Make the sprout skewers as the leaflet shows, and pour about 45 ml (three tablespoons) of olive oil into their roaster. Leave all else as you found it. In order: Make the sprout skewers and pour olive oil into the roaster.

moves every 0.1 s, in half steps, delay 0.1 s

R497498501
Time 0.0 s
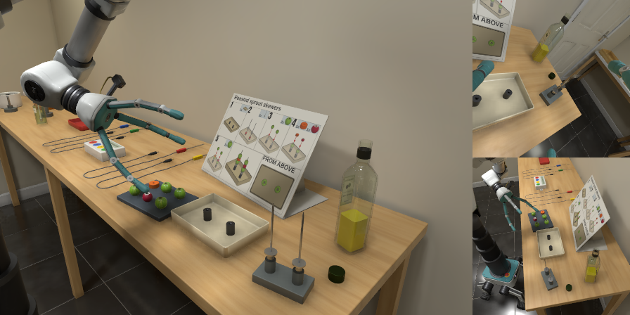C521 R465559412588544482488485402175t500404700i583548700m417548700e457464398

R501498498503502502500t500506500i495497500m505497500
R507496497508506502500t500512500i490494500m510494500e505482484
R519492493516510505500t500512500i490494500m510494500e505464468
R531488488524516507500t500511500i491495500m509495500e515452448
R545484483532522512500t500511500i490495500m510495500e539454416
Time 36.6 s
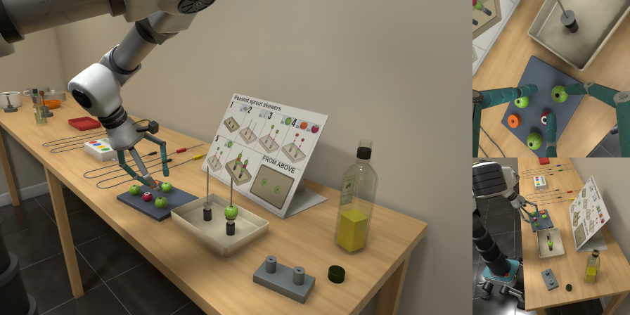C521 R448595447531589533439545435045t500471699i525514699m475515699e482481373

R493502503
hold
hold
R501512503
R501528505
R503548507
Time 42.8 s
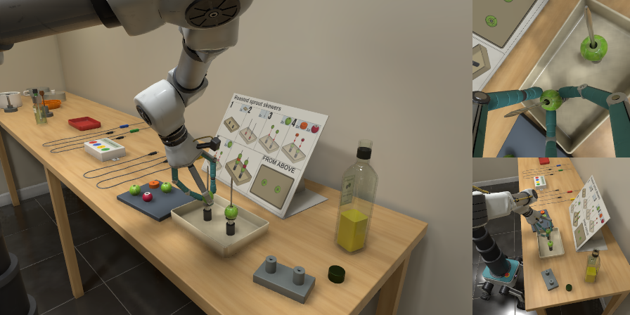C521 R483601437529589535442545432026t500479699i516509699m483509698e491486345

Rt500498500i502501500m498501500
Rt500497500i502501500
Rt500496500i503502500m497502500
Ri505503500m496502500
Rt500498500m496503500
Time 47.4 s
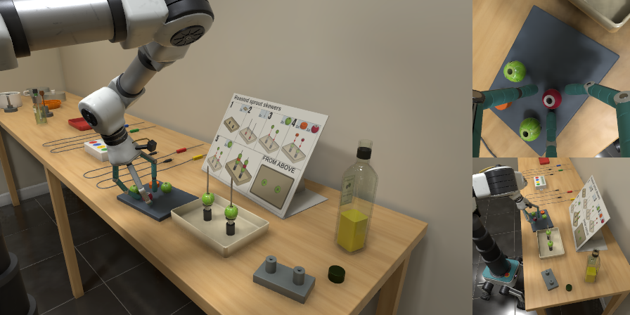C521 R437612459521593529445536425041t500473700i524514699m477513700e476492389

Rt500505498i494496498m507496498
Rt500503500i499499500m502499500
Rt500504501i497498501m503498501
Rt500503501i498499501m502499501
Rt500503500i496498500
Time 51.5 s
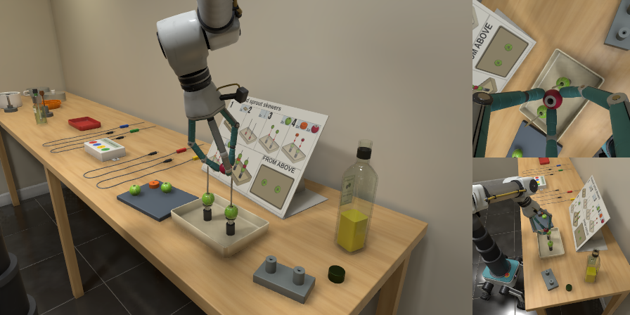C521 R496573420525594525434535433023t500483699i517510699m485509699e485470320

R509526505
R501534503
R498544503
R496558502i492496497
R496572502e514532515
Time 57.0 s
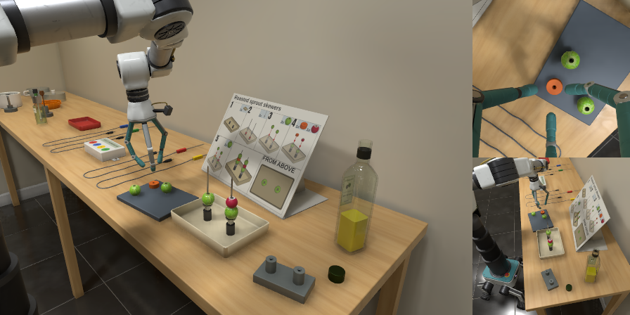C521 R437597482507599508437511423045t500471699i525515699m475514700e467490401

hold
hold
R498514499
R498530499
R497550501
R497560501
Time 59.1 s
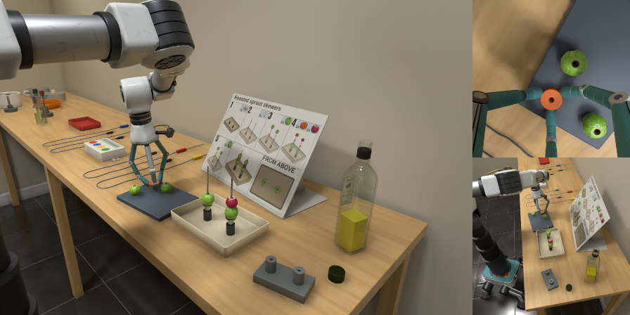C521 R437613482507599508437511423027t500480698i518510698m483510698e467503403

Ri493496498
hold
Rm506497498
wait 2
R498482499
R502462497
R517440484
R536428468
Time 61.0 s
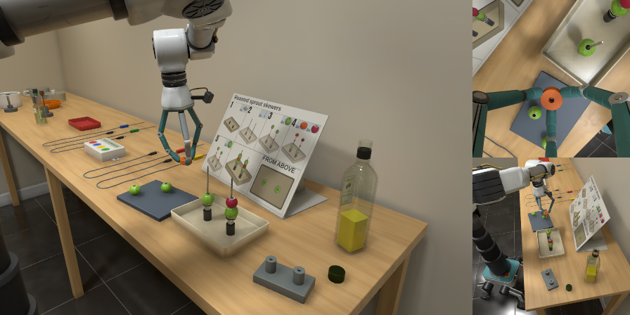C521 R469581454506599508436511424027t500480698i517510698m483509698e485482368

R557452448
R541466464
R522478478
R510488492
Rm507498498
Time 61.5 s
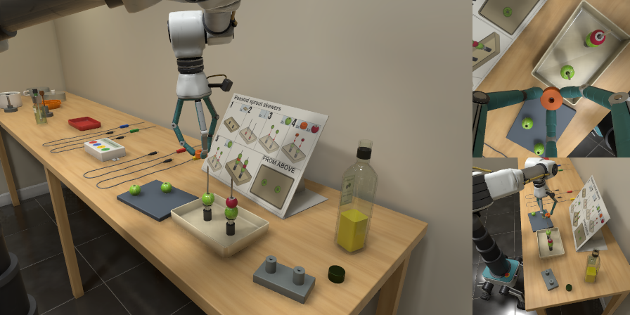C521 R479573445507599508436510424027t500480698i517510698m483509698e487478355

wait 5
R496498502
hold
hold
R505500489
R514504473
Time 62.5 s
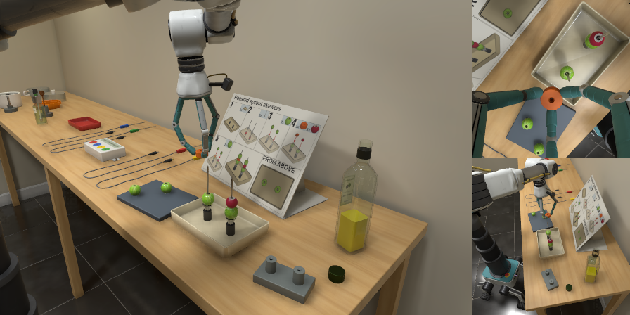C521 R479573445507599508436510424027t500480698i517510698m484510698e487478355

R521508461
R520512459
R516518470
R506526483
R501534494
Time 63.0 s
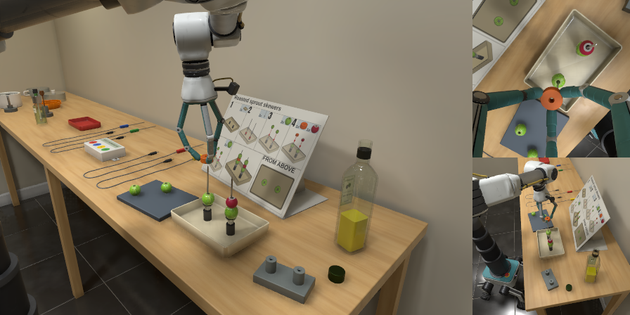C521 R483575439507599508436510424027t500480698i517510698m484510698e489479348

R497542501
R496558502
R495572501
R496574500
R496568500e505532510
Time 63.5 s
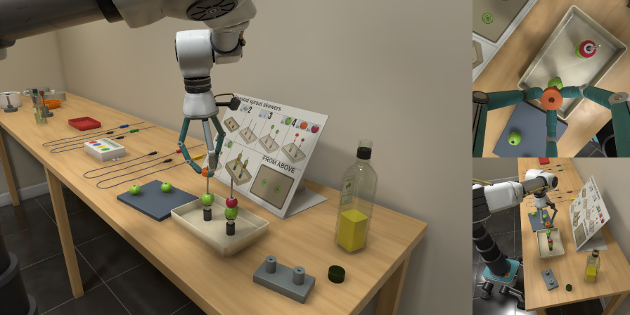C521 R483584438507599508436510424027t500480698i517510698m484510698e490484349

R496552502
R495540501t500503500i495497499m505498499
R496524502t500501500i498499500m502499500
Rt500499500i501500500m499500500
Rt500499500i501501500m499501500
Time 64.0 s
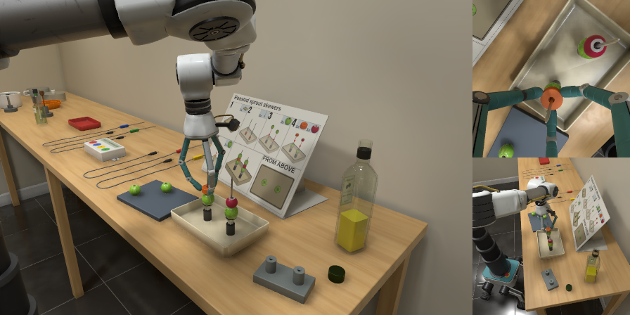C521 R483595438507599508436510424028t500480699i518510699m484510699e491489351

Rt500498500i501501500m498501500
Rt500497500i502501500m498501500
Rt500496500i503501500m497502500
Rt500496500i503502500m496502500
Ri503502500m496502500
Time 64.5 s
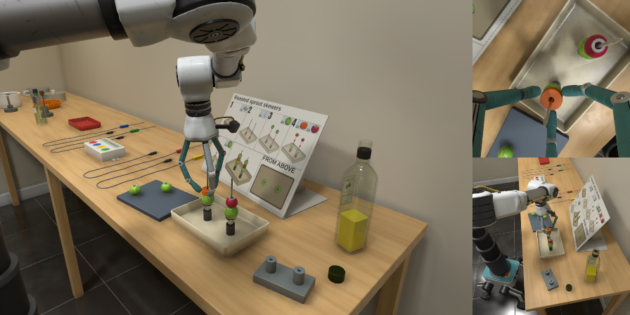C521 R483596438507599508436510424035t500476699i521512699m480512699e491490351

Rt500498501i502501501m497501501
hold
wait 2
R497480501t500499500i501501500m499501500
R497458501
R497426501
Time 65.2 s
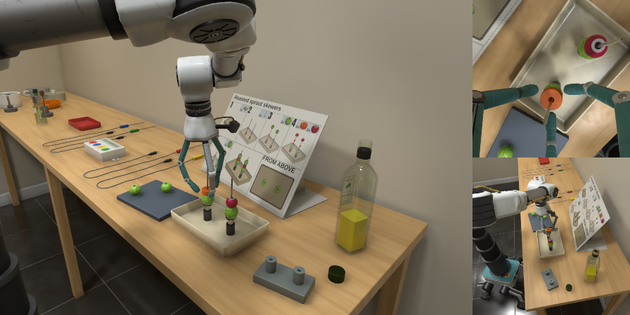C521 R483595438507599508436510424043t500472700i524514700m476514700e491489351

R493402503
R479390515504500498500
R458398531509498494500
R431444552514498488500
R410498567518498485500e480472560
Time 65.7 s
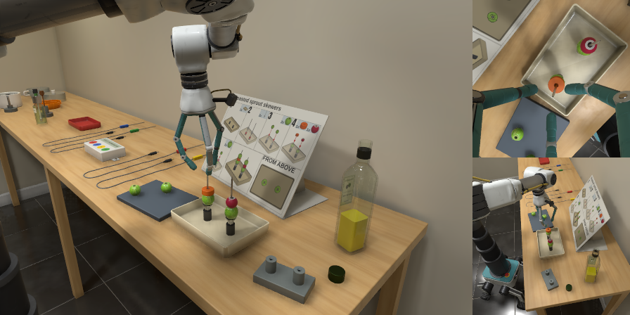C521 R481578440508599510436513424045t500471700i525514700m475515700e489481349

R398542579520498482500e479488585
R396562582522498483500e474500601
R394570583523498481500
R395572581522498483500
R401568575522498483500
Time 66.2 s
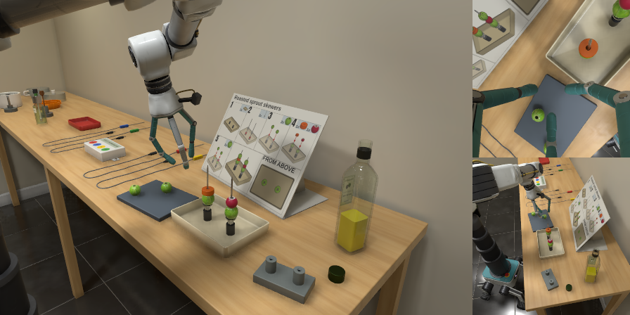C521 R464583455519595523439530426045t500471700i525514700m475515700e484477366

R410560567520498486500
R428546553516498489500
R447534538512498491500
R468520523
hold
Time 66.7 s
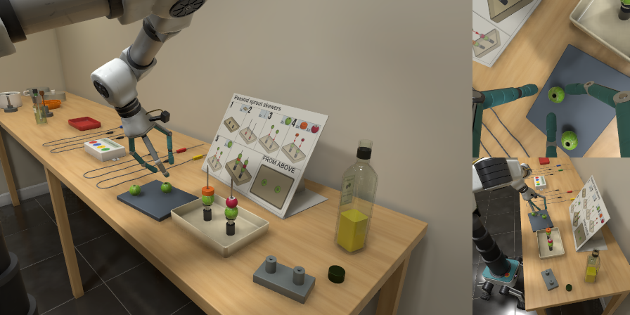C521 R448595469528590534444544430045t500471700i525514700m475515700e476482386

hold
hold
hold
hold
R501512503
R502528504
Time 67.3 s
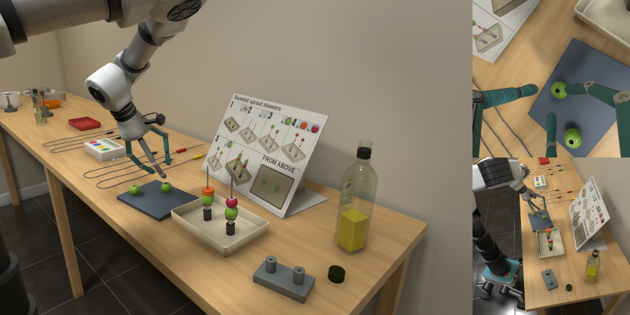C521 R446596470528589536445546431045t500471700i525514700m475515700e475483388

R503548507e498530515
R504558509
R504558509
R504552509
R503544507
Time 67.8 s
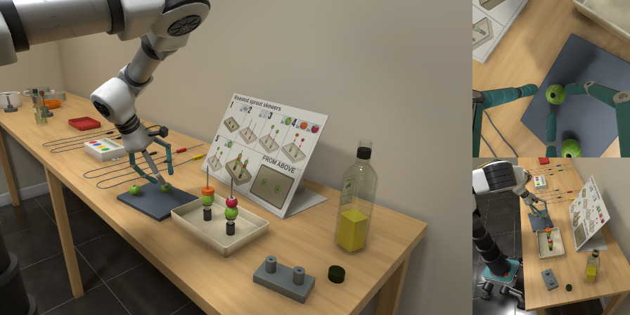C521 R447606471528589536444546431045t500471700i525514700m475515700e475488390

R503534507
R501522503
hold
R497504501
Rt500503500i497498500m503498500
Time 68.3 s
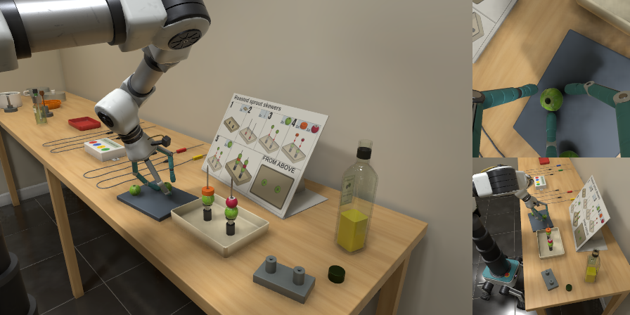C521 R448611472528589536444546431045t500471700i525514700m475515700e475494392

Rt500509500i492496500m508495500
Rt500502499i497498499m502498499
Rt500507498i492495498m508495498
Rt500505500i497498500m504498500
Rt500503501m503499501
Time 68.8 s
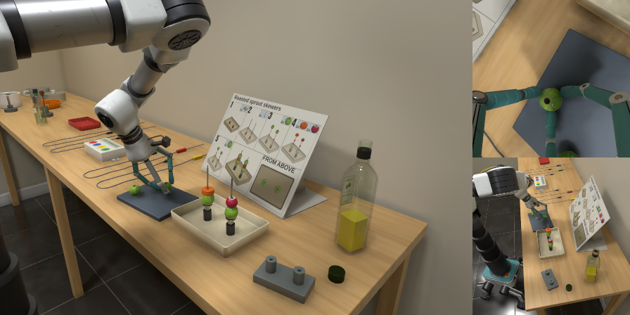C521 R448611472528589536444546431029t500479699i518510699m482510699e475494392

Rt500501500i497498499m503499499
Rt500504498i492495497m507496497
hold
Rt500507498i490495498m509495498
hold
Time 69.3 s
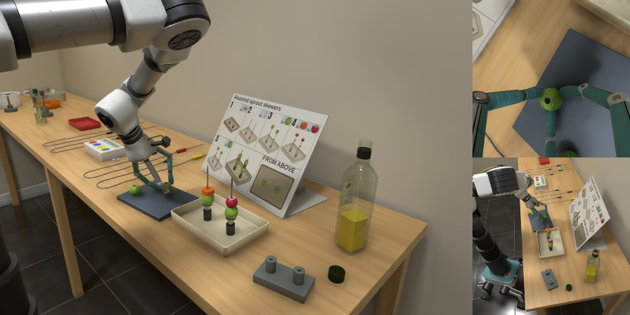C521 R448611472528589536444546431027t500479699i517510699m483510699e475494392

hold
Ri491496497
hold
hold
R497480501
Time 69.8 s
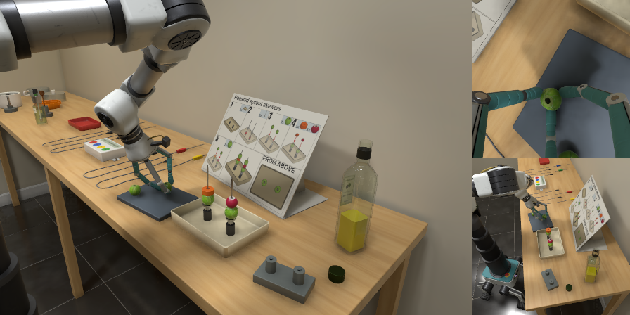C521 R448611472528589536445546431026t500480699i516509699m484509699e475494392

R499462497e501472491
R506442478500502500500e511452470
R516432451e518440450
R528430419500504500500
R537432396500504500500
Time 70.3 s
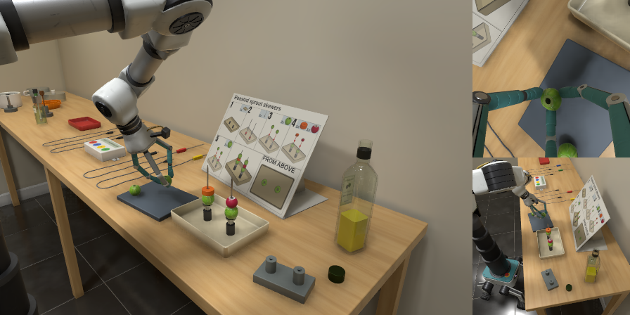C521 R450603468529589536444546431025t500480699i516509699m484509699e476488389

R543436383500506500500e538436387
R549436380498506499500e534438378
R558436385498506499500e528438369
R568436392498506499500e522444359
R579436401498506499500e515446352
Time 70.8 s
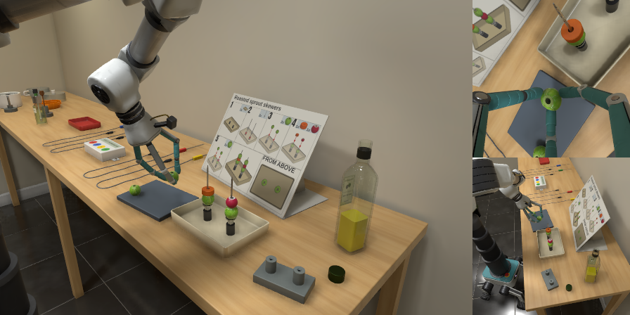C521 R460590445530589535442546433025t500481699i516509699m484509699e483475367

R587436410500506500500e505452349
R597436421499508502500
R604438429
R601442437498506499500
R590450447498506499500e487488389
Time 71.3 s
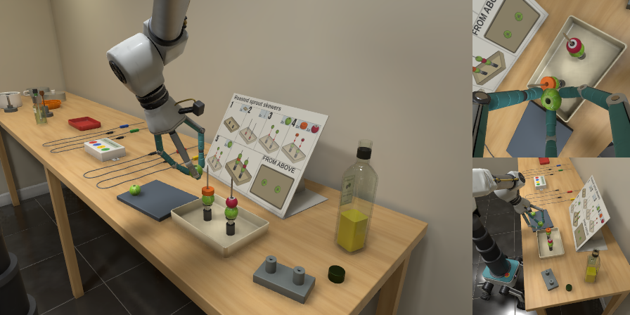C521 R479578428531589534439546436025t500481699i516509699m484509699e484466337

R572460459e487492417
R552470473
R530480485
hold
Rt500505499i492495497
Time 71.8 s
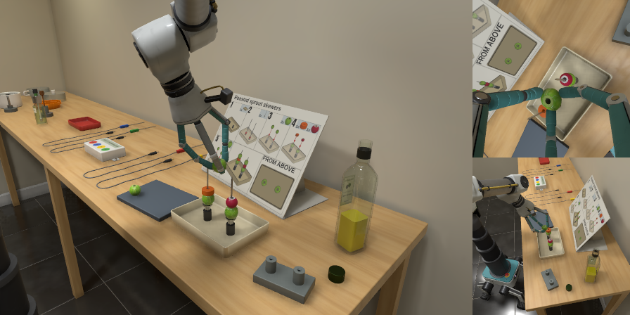C521 R492572421532589532437546437025t500481699i516509699m484509699e482464321

hold
R497498501
hold
R500498500
R513502501
R528506503
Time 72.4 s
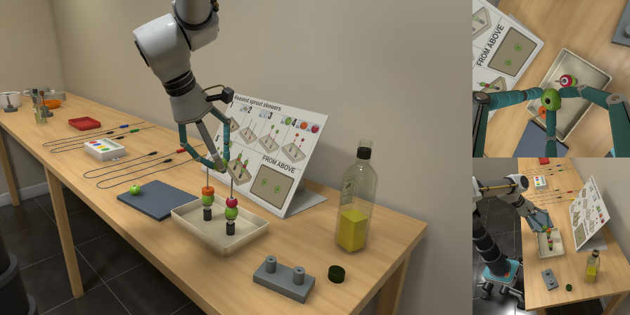C521 R492571421532589532437546437025t500480699i516509699m484509699e482464321

R536512503
R534518502
R521522501
R511528502
R501536503e510518506
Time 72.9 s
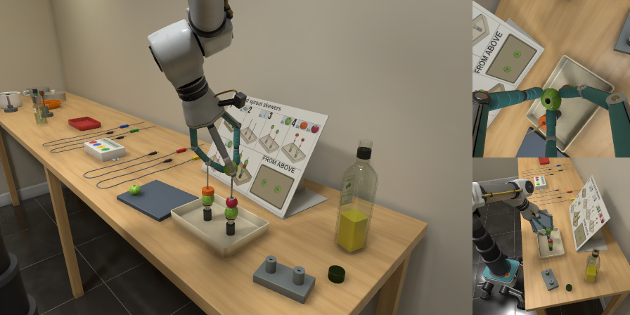C521 R498574421532589532437545437025t500480699i516509699m484509699e483467320

R496548502e512522514
R496552502e513524517
R496554502e514528515
R496548502e513530513
R497538501t500504499i494496498m506496498e510524506
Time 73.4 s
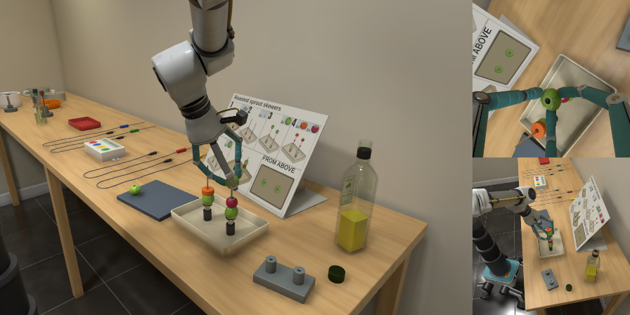C521 R499583421532589532437546437025t500480699i516509699m484509699e486471323

R497524501t500501499i498499499m502499499e506516506
Rt500499500i501500500m500501500
Rt500499500i501501500m499501500
Rt500498500i502501500m499501500
Rt500498500i502501500m498501500
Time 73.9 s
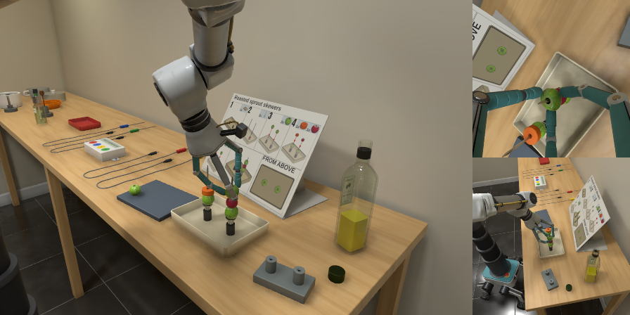C521 R499588421532589532437546437028t500479699i517510699m482510699e487474325

R497498501t500494500i505503500m494503500
Ri505503500
Ri504502500m496503500
Rt500499501i502501500m499501500
hold
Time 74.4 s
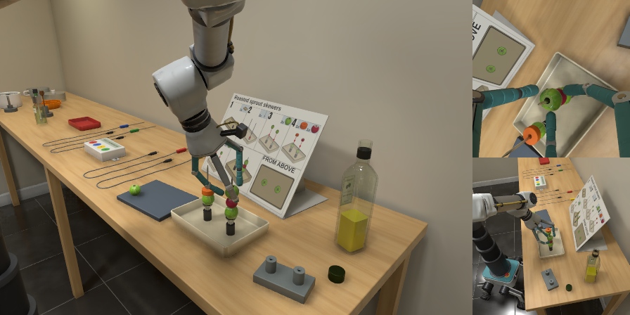C521 R499588421532589532437546437042t500473699i523513699m476514699e487474325

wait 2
R497482501t500499500i501501500m499501500
R496462502
R492434505
R482418510500498500500e480458479
R453430528500494500500e484456504
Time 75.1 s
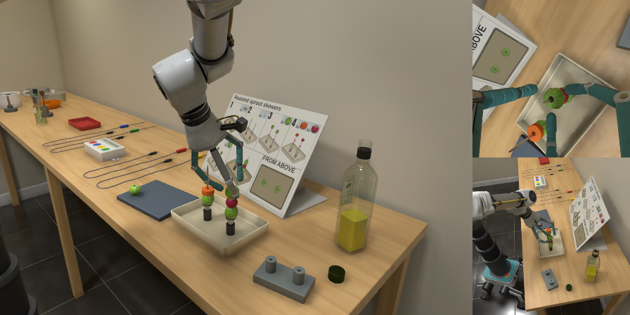C521 R499584421532589532437546437045t500471700i525515699m475515700e486472323

R420452547500490500500
R394480562500486500500
R385498570500484500500
R379508572500484500500e498490599
R380514570500484500500e494494606
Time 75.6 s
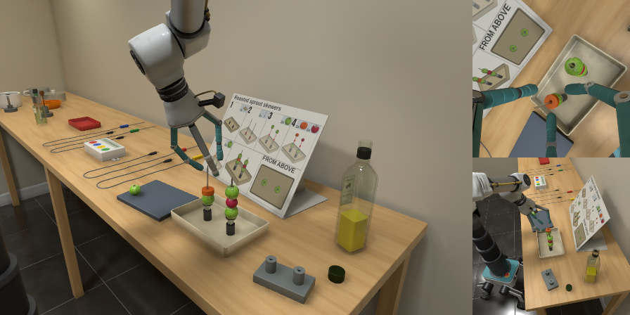C521 R484575430530589534442546433045t500471700i525515699m475515700e484465332

R380520570500484500500e491500611
R380524570500484500500e488506612
R383530569500484500500e486516616
R382536567500484500500e482524618
R384542568500482500500e477530619
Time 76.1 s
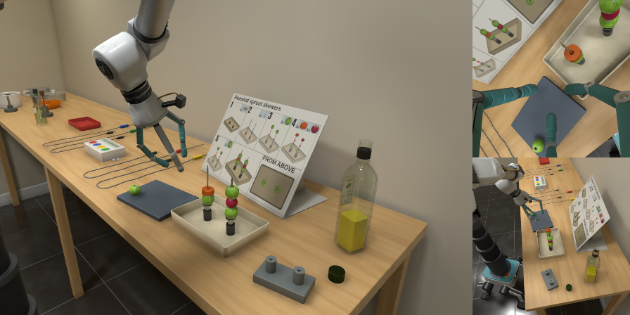C521 R461579444527589537449546427045t500471700i525515699m475515700e482465355

R385546566500482500500
R387550567502482501500
R391550565502484501500
R398548560502486501500e462546601
R410542553500488500500e459540590
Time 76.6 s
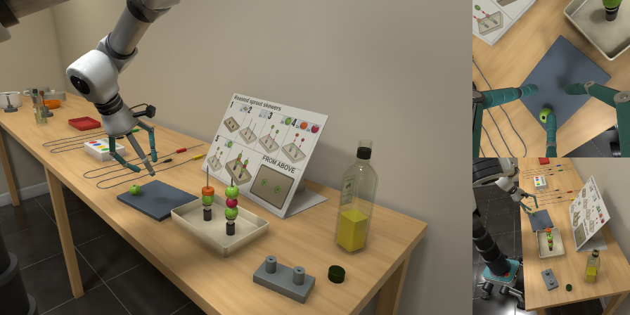C521 R439589457522589540458546422045t500471700i525515699m475515700e476472379

R428532541500490500500e466530568
R446524531500492500500
R468512518
R483506509
hold
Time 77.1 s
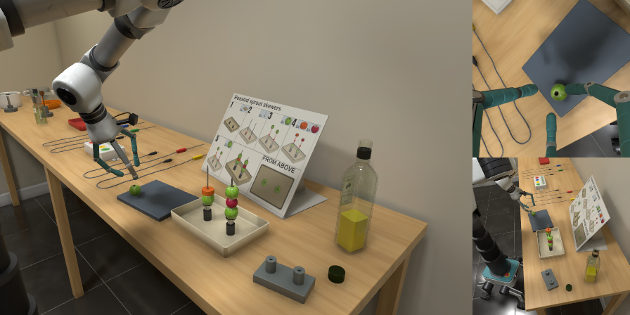C521 R425595465519589541463546419045t500471700i525515699m475515700e470478393

hold
hold
R499514502
R500528504
R502548508e512552507
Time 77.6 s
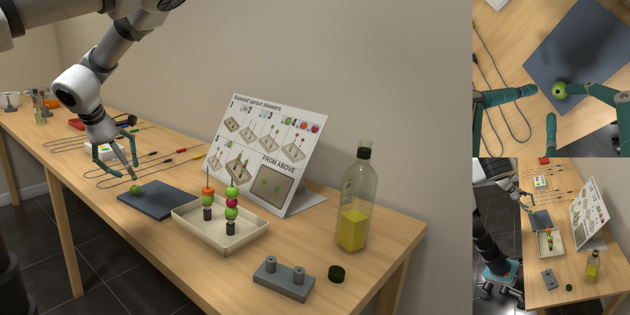C521 R425597466519589542463546419045t500471700i525515699m475515700e469479394

R503558511e519572504
R502560508e516576505
R502554508e516576500
R500544507e518570494
R499534506e515562495
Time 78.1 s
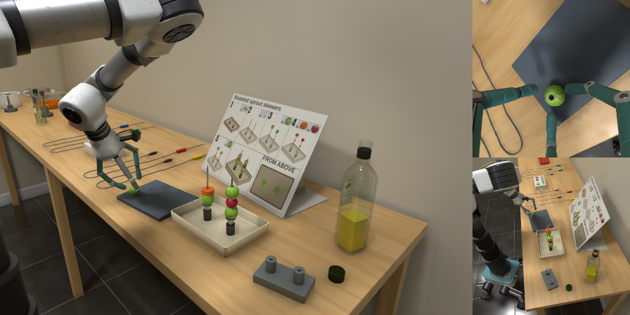C521 R425608467519589541463545419045t500471700i525515699m475515700e472491395

R500522504
hold
R497504501
Rt500504500i498499500m502498500
Rt500509500i493496500m507496500
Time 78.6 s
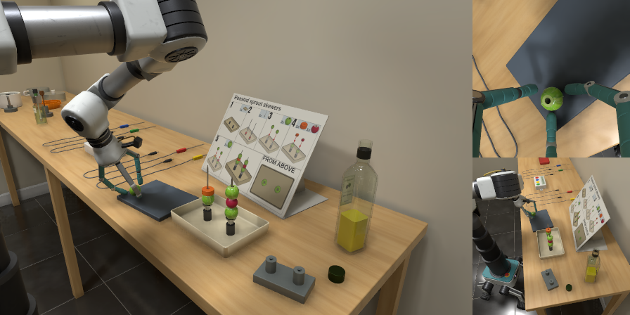C521 R426611468519589542463546419045t500471700i525515699m475515699e473499395

Rt500502500i499499500m501499500
Rt500505498i493496498m507496498
Rt500503500i498499500m502499500
Rt500504500i497498500m503498500
Rt500499500i499499500m501500500
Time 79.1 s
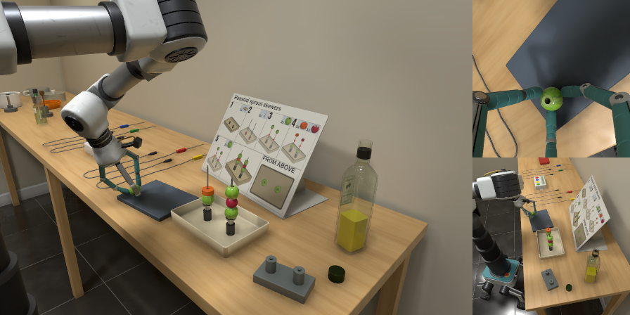C521 R426611468519589542463546419030t500479699i519511699m481511699e473499395

Rt500504498i494496498m506497498
Rt500505498i492495498m507496498
Rt500506499m507496498
Ri492496498
Rt500505499
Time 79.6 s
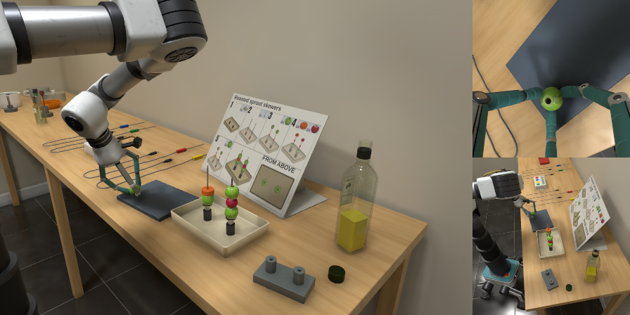C521 R426611468519589542463546419027t500480699i518510699m483510699e473499395

hold
hold
R499480502
R503462499
R522440487500502500500
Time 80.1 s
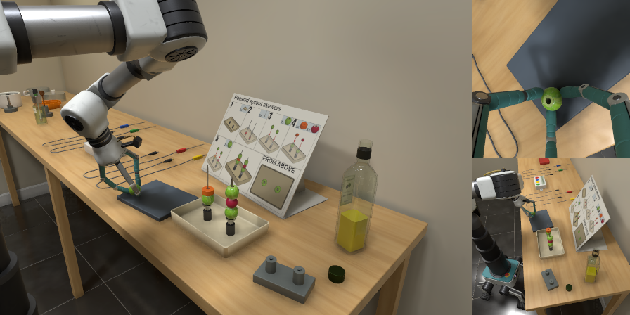C521 R426610468519589542463546419026t500481699i517510699m483510699e474499395

R544428473500504500500
R571424456500508500500e544434416
R591424443500510500500e546430397
R602426436500512500500e544430384
R608426434500512500500
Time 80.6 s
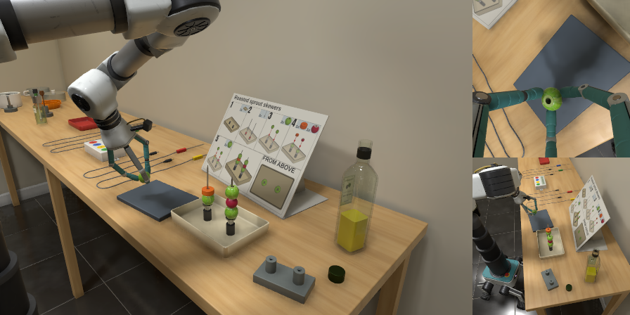C521 R437597461520589541460546421026t500481699i517510699m483510699e479488383

R609426435500512500500
R609426435500512500500
R608426434498512499500e521452365
R607428436498512499500e512454369
R599432441498512499500e505460377
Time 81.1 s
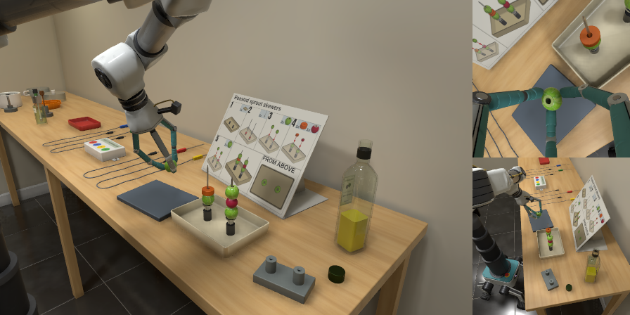C521 R460582448524589539454546424026t500481699i517510699m483510699e487477357

R589440446500510500500e500472388
R570452458500508500500
R551462470500506500500
R528478484
hold
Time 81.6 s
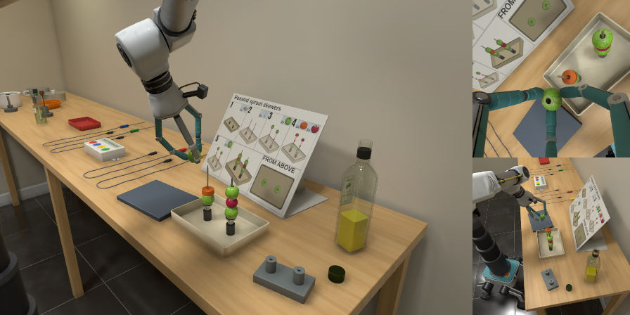C521 R476572438526589538449546427026t500481699i517510699m483510699e487471337

hold
hold
Ri493495497m506498499
hold
R499498502
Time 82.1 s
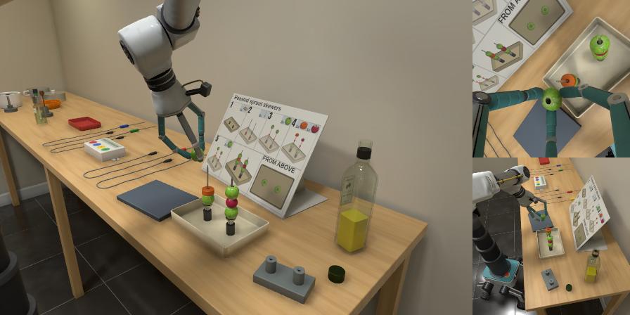C521 R477572438526589537449546427026t500481699i517510699m483510699e487471335

R512500503
R525504506
R532508505
R532514505
R521518504
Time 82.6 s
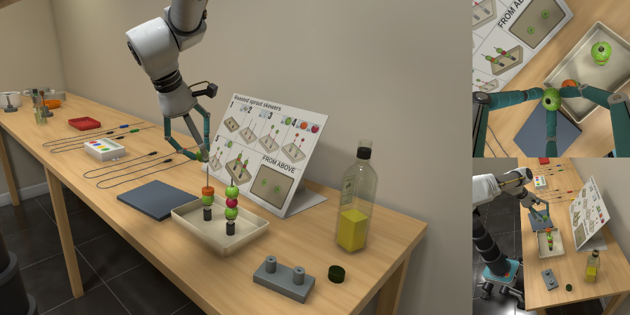C521 R481572438526589537449546427026t500481699i517509698m483510699e487472334

R511524502
R503528502i493497498m505497499
R499534502e505516508
R497548501e507522511
R496558500
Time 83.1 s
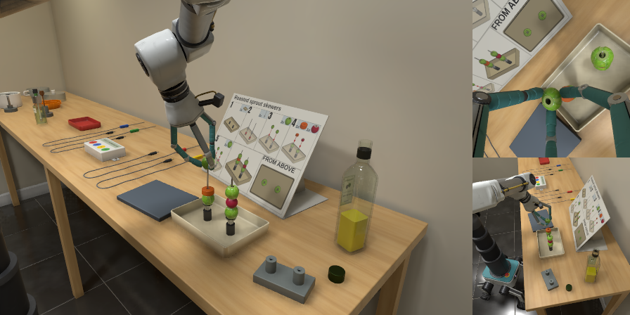C521 R483578438526589537449546427026t500481699i516510698m483510699e488475334

R496560500
R496552500
R496542500
R497532501t500503499i495497498m504497498
R497520501t500501500i498499500m501499500
